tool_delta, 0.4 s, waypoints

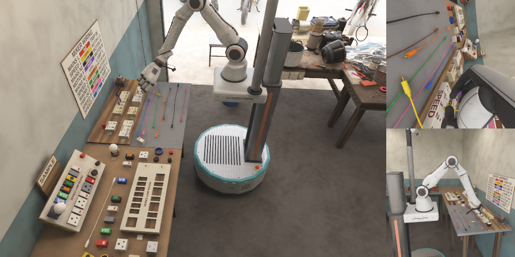R -346 1062 1438, -65 76 3, -10 -4 -99, 8, tips 24 46 154, 25 88 157, 9 63 98, -15 58 86, -31 58 77. Base. Camera 1132, 0 71 71, 100 0 0

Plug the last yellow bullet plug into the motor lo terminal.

R511493489504545505500t500500500i500501500m500499508r500500505l501499506 B500500500
